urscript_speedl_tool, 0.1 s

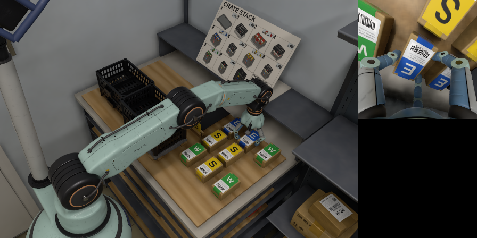R 287 1040 914, -1 100 0, -62 0 78, 68, tips 0 -45 146, 33 22 146, -34 22 146. Base. Camera 1091, 0 71 70, 100 0 0

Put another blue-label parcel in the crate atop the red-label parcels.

speedl(in_tool([0.017, 0.020, -0.124, 0.00, 0.00, 0.00]), a=5)
rq_move(163)
set_thumb([0.000, 0.000, 0.000])
set_index([-0.002, -0.011, -0.003])
set_middle([0.009, -0.013, -0.003])
set_base([0.000, 0.000, 0.00])
